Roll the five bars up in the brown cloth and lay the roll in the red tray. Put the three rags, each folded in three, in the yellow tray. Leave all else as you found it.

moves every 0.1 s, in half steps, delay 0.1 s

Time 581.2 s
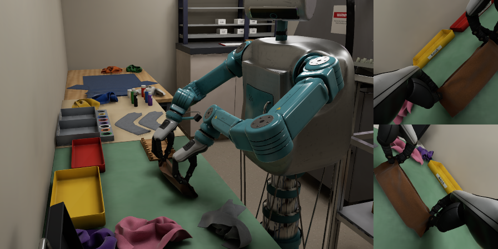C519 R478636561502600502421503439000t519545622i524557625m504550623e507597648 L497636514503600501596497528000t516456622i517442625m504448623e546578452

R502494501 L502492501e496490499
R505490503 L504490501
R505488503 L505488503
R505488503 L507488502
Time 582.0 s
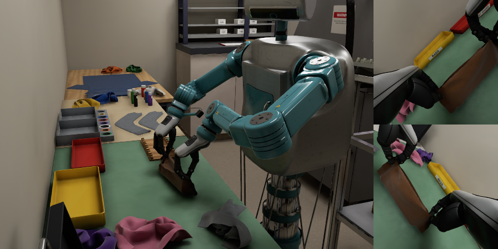C519 R480632562502600501421502439000t518546622i524557625m504550623e506596648 L499632515503600501596497528000t516456622i517442625m504448623e546576452

R505490503 L504486501
R505490503 L502486501
L502490501
R502496501 L502494501
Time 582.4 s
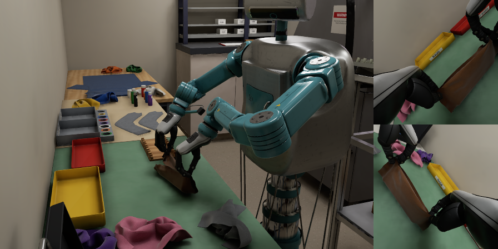C519 R481630562502600501421502439000t518546622i524556626m504550623e506595649 L500630515503600501596497528000t517456622i517442625m504448623e545576452

hold
R500498500
hold
R500498500
hold
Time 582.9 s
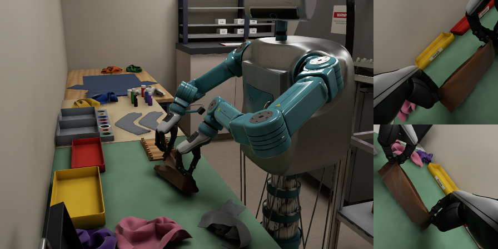C519 R481630563502600502421503439000t518546622i524556626m504550623e506595649 L500630516503600501596497528000t517456622i517442625m504448623e545576452

hold
R500500500
R498502499 L500500498
R493508498 L498506499
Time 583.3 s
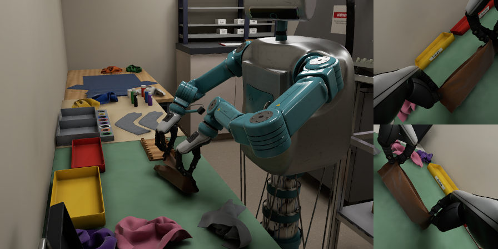C519 R481630563502600502421502439000t518546622i524556626m504550623e506595649 L500630516503600501596497528000t517456622i517442625m504448623e545576452

R491512496 L495510497
R488516495 L493512498
R486518495 L493514496
R486518495 L493516498
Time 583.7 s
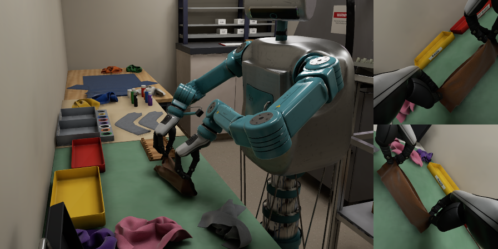C519 R479632562502600502421503439000t518546622i524556626m504550623e506596648 L499633515503600501596497528000t516456622i517442625m504448623e546577452

R486520495 L493516496
R484522494 L491516496
R484524492 L490516494
R484526492 L488514495
